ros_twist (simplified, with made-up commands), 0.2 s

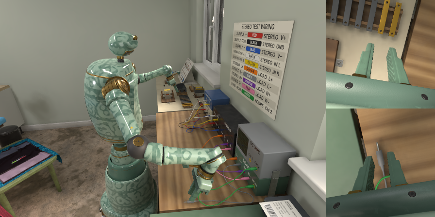R 379 -530 41, -41 1 -91, 0 100 0, 23. L 444 505 161, 39 1 -92, 1 -100 -1, 23. Base. Camera 272 -1104 707, 2 91 -41, 100 -5 -7

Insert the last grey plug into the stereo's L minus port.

right_twist: {linear: {x: -0.006, y: -0.009, z: -0.075}, angular: {x: 0.00, y: 0.00, z: 0.00}}
right_gripper: {position: 0.023}
left_twist: {linear: {x: 0.000, y: 0.000, z: 0.000}, angular: {x: 0.00, y: 0.00, z: 0.00}}
left_gripper: {position: 0.023}
cmd_vel: {linear: {x: 0.000, y: 0.000}, angular: {z: 0.00}}
